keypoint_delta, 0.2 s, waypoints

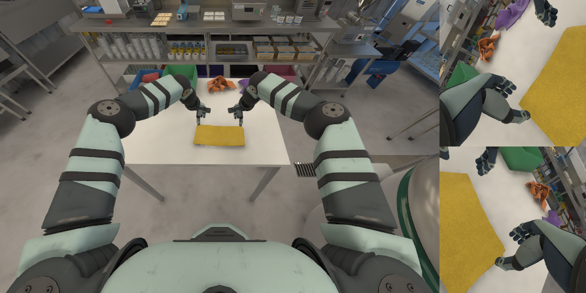R 93 531 510, 5 98 -20, -24 20 95, 50, tips 13 8 104, 18 70 105, 3 71 105, -11 71 102. L -94 535 520, -4 98 -17, -25 -17 -95, 50, tips 12 -8 105, 18 -70 105, 3 -71 105, -11 -71 102. Base. Head 0 56. Camera 1412, 0 83 55, 100 0 0

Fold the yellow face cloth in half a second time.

R500500499t500499500i500501500m501500500r500500499 L501500500498499496500501505t500501499i500499500m500500500r500500500 B500500500
